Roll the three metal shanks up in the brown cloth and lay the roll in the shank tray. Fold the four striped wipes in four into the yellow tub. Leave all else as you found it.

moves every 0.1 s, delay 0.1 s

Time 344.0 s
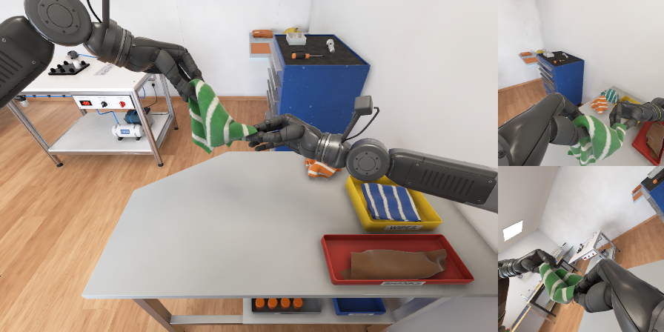C543 R505563345401510487487500599000t514539625i520549625m504547626r487548621l472549609e620555283 L478548355561577479461506408000t516463626i522447626m505449627r487453621l473451609e391548291 E500540

R505487502503497482500e496468500 L495506497497500495500
R505487502503497483500e496476501 L497506498497500495500
R505490502503497483500e494481502 L499507498497500495500
R504490502503496483500 L501509499497501495500
R503488502504496483500 L501508499497501495500
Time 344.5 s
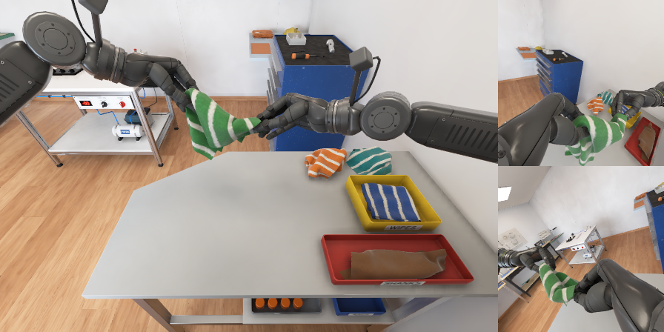C543 R508559346409538484483500598000t514540625i520550625m504547626r487548621l472549609e619539283 L476551354567570476462504408000t516463626i522447626m505449627r487453621l473451609e388553288 E500540

R503490502504496482500 L501509498497500495500
R504489502505495481500 L501509498497500495500
R503489502505494481500 L502509498497500495500
R503490502505494482500 L503510498497500495500
R503490502506494482500 L503510498497500495500
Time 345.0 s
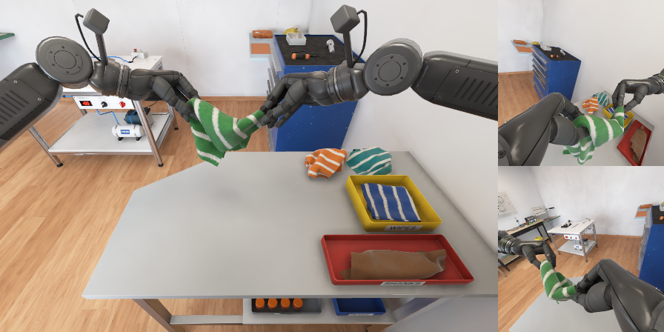C543 R511555348429568481474500597000t514540625i520550625m504547626r487548621l472549609e614530285 L477557353573561471462502408000t516463626i522447626m505449627r487453621l473451609e387558287 E500540

R503491501506494482500e485480504 L503510498498500496500
R503491501507494482500e484479503 L503510498498500496500
R503492501506494483500e484481503 L503509498497500496500
R503492501506495484500 L504509499497500496500
R502493501506495486500 L504508499498500496500
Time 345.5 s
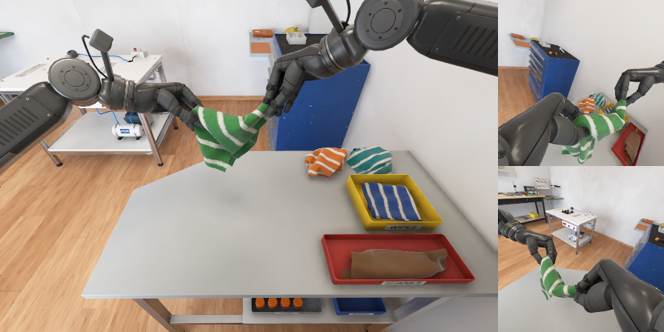C543 R513551349456588483464500593000t514540624i520550625m504547626r487548621l472549609e606520287 L478561352578554468462501408000t516463626i522447626m505449627r487453621l473451609e387563286 E500540

R503494501506495487500 L504508499498500497500
R503495501506495488500 L503506499498500497500
R502495500506496490500 L504505499
R502496500505497492500 L504505498499500498500
R502497499503497493500 L504504498
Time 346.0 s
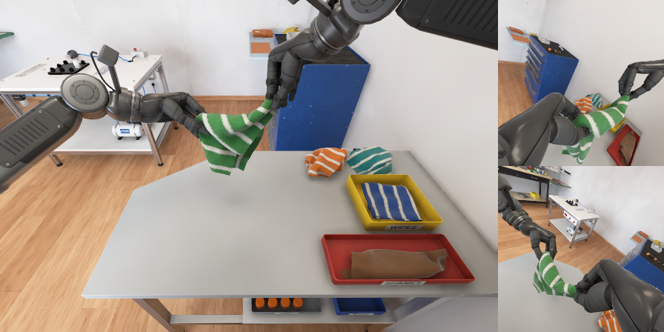C543 R515549350477597489457500590000t514540624i520550625m504548626r487548621l472549609e601514288 L480565352581549467462500408000t516463626i522447626m505449627r487453621l473451609e387566286 E500540

R501498499
hold
hold
hold
hold
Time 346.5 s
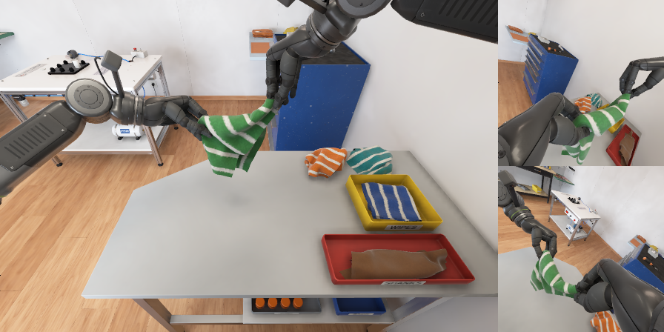C543 R516549350485598492454500589000t514540624i520550625m504548626r487548621l472549609e599513288 L481567352581547466462500408000t516463626i522447626m505449627r487453621l473451609e388567285 E500540

L501498499
hold
hold
L501499499
hold
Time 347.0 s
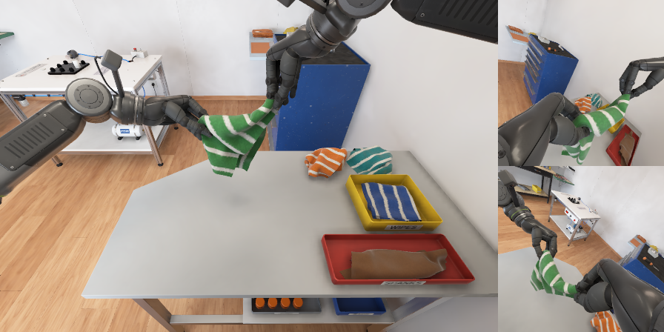C543 R516549350484598491454500589000t514540624i520550625m504548626r487548621l472549609e599513288 L481567352581547466462500408000t516463626i522447626m505449627r487453621l473451609e388567286 E500540

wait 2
R501498499502499498500 L502499499500501499500t501477491i498511496m499508496r500498501l499498500
R501498499503498495500 L502500499t500493496i499498499m498494498r500491501l497489501
R500498499504498493500 L502502499499500499500t499513499i499482500m499483499r499476501l498476501
R500498500505497491500 L502503499499500498500t500521499i500478499m501480499r500477500l501475500
R500498500506496490500 L503504499499501497500t500523500i500479499m501485499r501484499l502483499
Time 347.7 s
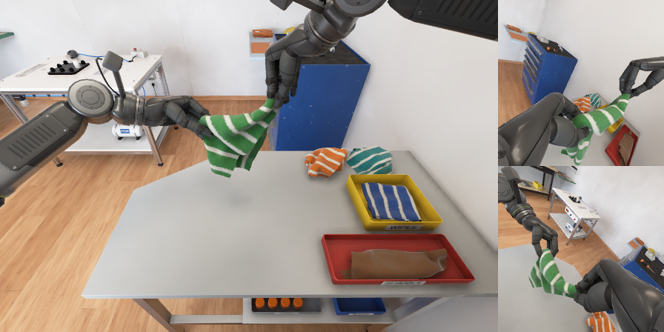C543 R516549351490599494452500588000t514540624i520550625m504548626r487548621l472549609e598512288 L481567352582546466461500408005t515462624i521442626m503442626r487443623l470440611e388568286 E500540

R500498500507496489500e490488498 L502505499499501497500t500512500i500490499m500489499r501490499l502492499
R500498499507495488500 L502506499499501497500t500503500i500497500l501497499
R500498499508495488500 L501506499499501497500m500497500r500497500
R501499499508495488500 L499507499498501497500i500501500
R502500499509495488500 L497508500498501496500
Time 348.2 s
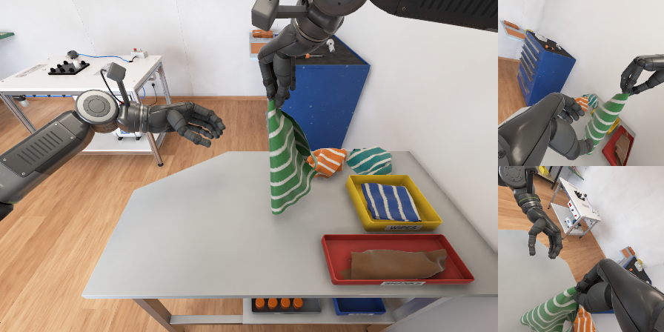C543 R517548352510599506445500584000t514540624i520550625m504548626r487548621l472549609e593507288 L482570352583541463460500408045t515483625i521423625m504424625r487423622l473422609e389572286 E500540

R502500499510495487500 L494511501498502495500
R502501499510494486500 L491512502498502495500
R502501499511494486500 L489513503497502494500
R502501499511494486500 L488515503497503494500
R502501498512493487500e493490495 L488515504497503494500
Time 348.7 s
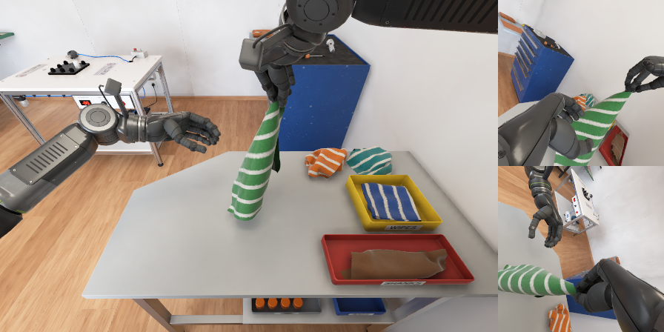C543 R518549353531592524438500578000t514540624i520550625m504548626r487548621l472549609e589503287 L479576354585532459457499410044t515483625i521424625m504424625r487423622l473422609e390578284 E500540

R502502498511493487500 L489514504498503494500
R503501499511494489500 L491514504498503495500
R503502499510495490500 L493514504498503496500
R503502499510495491500 L495513504498502497500e506505504
R502502498509496492500 L497513504498502498500
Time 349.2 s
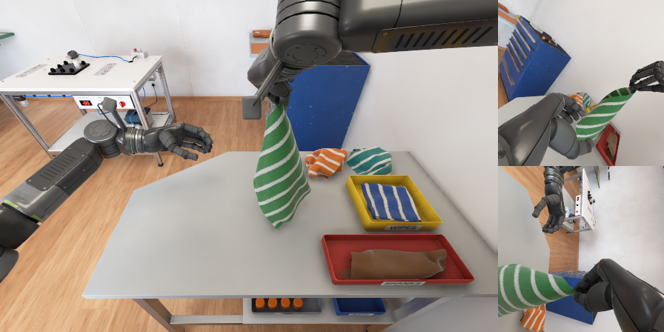C543 R519550354545577545429500571000t513540624i520550625m504548626r487548621l472549609e587499285 L473583356586522454452500412044t515483625i521424625m504424625r487423622l473422609e394584285 E500540

R502501498508496492500 L498512504499502498500
R502501498507496493500 L499510504499502498500
R502502499506497495500 L499509503
R502501499504498497500 L500507503500501500500
R502500499502499498500 L500504501500501500500
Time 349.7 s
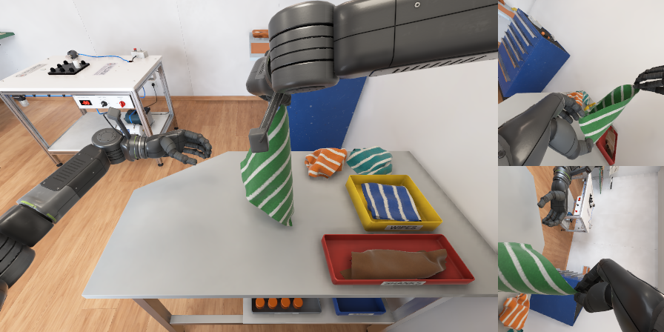C543 R520550354550565557425500566000t513540624i520550625m504548625r487548621l472549609e586498284 L472589358585518450450499414044t515483625i521424625m504424625r487423622l473422609e397586287 E500540

R502499499501499499500
hold
L501498499
hold
hold
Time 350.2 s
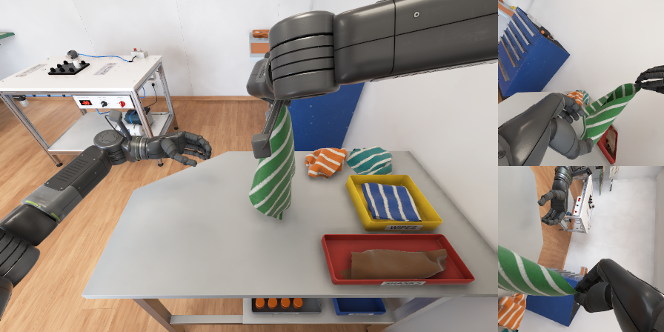C543 R520550354551562560424500565000t513540624i520550625m504548625r487548621l472549609e586498284 L471591359585517450449499414044t515483625i521424625m504424625r487423622l473422609e398587287 E500540

hold
hold
R502499499
hold
hold
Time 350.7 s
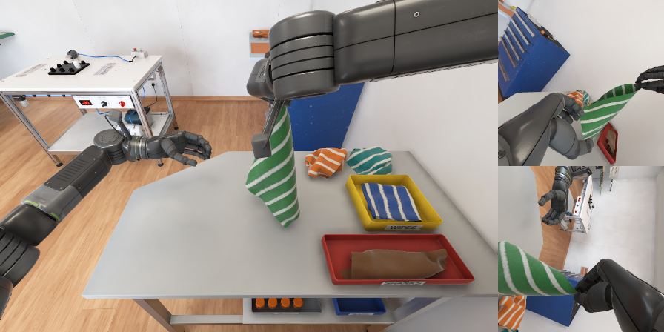C543 R520550354551562560424500565000t513540624i520550625m504548625r487548621l472549609e586498284 L471591359585518450449499414044t515483625i521424625m504424625r487423622l473422609e398587287 E500540

hold
hold
hold
hold
hold
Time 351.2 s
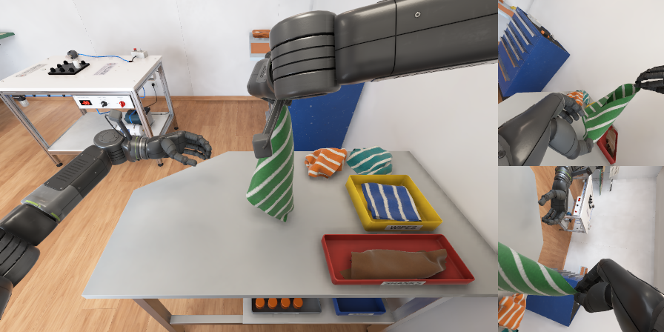C543 R521550354551562560424500565000t513540624i520550625m504548625r487548621l472549609e586498284 L471591359585518450449499414044t515483625i521424625m504424625r487423622l473422609e398587287 E500540

hold
hold
hold
hold
hold
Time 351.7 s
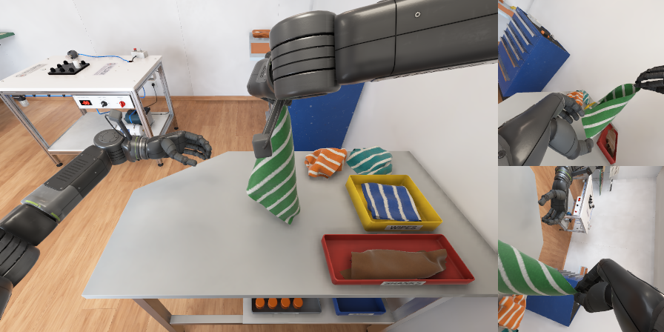C543 R521550354551562560424500565000t513540624i520550625m504548625r487548621l472549609e586498284 L471591359585518450449499414044t515483625i521424625m504424625r487423622l473422609e398587287 E500540

hold
hold
hold
hold
hold
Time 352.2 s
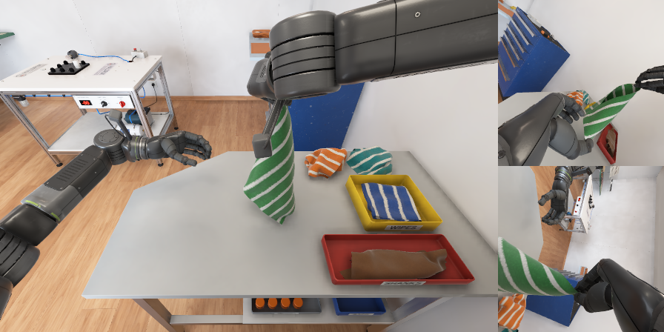C543 R521550354551562560424500565000t513540624i520550625m504548625r487548621l472549609e586498284 L471591359585518450449499414044t515483625i521424625m504424625r487423622l473422609e398587287 E500540

hold
hold
hold
hold
hold
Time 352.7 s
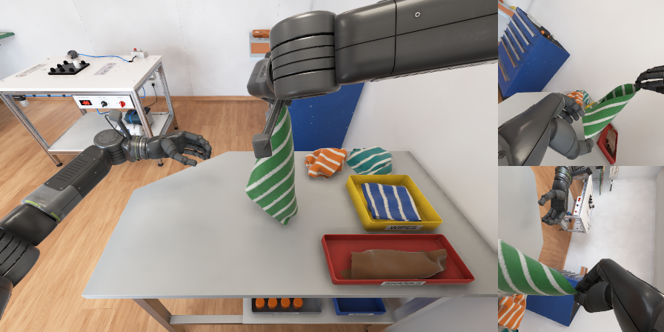C543 R521550354551562560424500565000t513540624i520550625m504548625r487548621l472549609e586498284 L471591359585518450449499414044t515483625i521424625m504424625r487423622l473422609e398587287 E500540

hold
hold
hold
hold
hold
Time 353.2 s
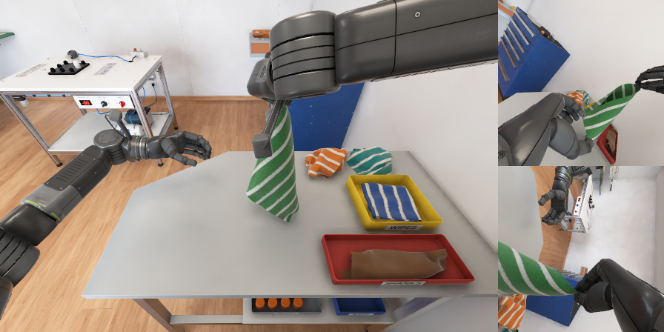C543 R521550354551562560424500565000t513540624i520550625m504548625r487548621l472549609e586498284 L471591359585518450449499414044t515483625i521424625m504424625r487423622l473422609e398587287 E500540

hold
hold
hold
hold
hold
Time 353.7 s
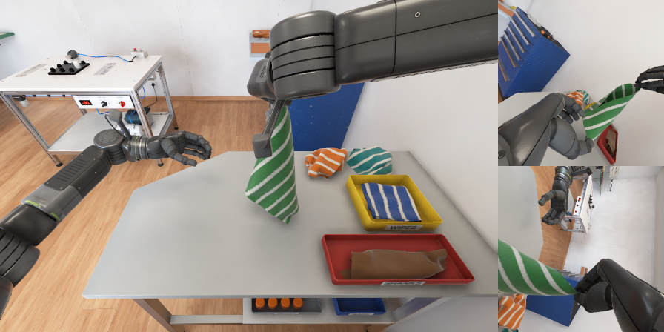C543 R521550354551562560424500565000t513540624i520550625m504548625r487548621l472549609e586498284 L471591359585518450449499414044t515483625i521424625m504424625r487423622l473422609e398587287 E500540

hold
hold
hold
hold
hold
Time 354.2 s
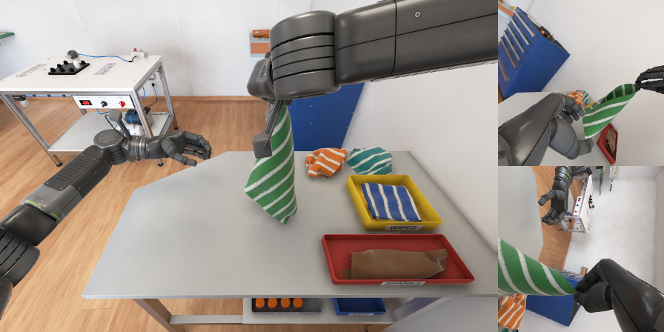C543 R521550354551562560424500565000t513540624i520550625m504548625r487548621l472549609e586498284 L471591359585518450449499414044t515483625i521424625m504424625r487423622l473422609e398587287 E500540

hold
hold
hold
hold
hold
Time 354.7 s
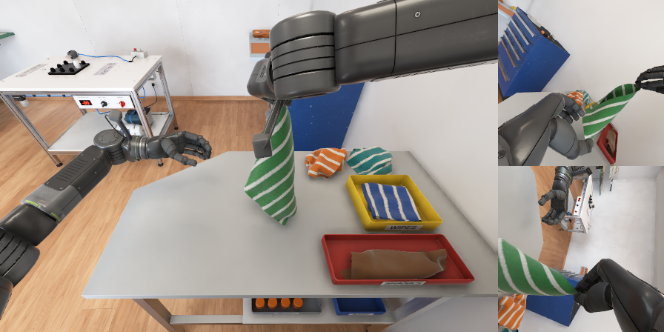C543 R521550354551562560424500565000t513540624i520550625m504548625r487548621l472549609e586498284 L471591359585518450449499414044t515483625i521424625m504424625r487423622l473422609e398587287 E500540

hold
hold
hold
hold
hold
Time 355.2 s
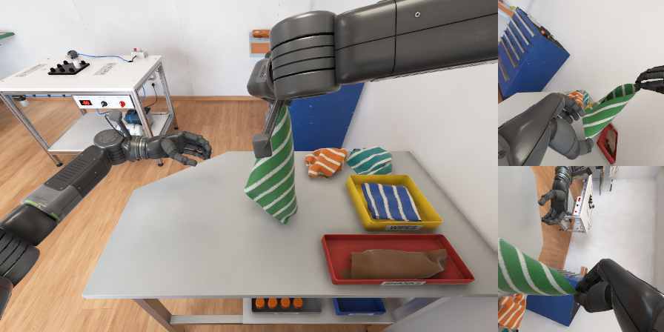C543 R521550354551562560424500565000t513540624i520550625m504548625r487548621l472549609e586498284 L471591359585518450449499414044t515483625i521424625m504424625r487423622l473422609e398587287 E500540

hold
hold
hold
hold
hold
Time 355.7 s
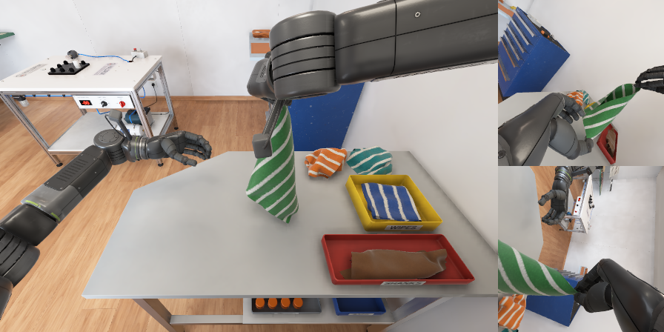C543 R521550354551562560424500565000t513540624i520550625m504548625r487548621l472549609e586498284 L471591359585518450449499414044t515483625i521424625m504424625r487423622l473422609e398587287 E500540

hold
R501499498500498500500
R501498498500496500500
R502498498500494500500e509501496
R502498498500492500500
R503498497500491500500
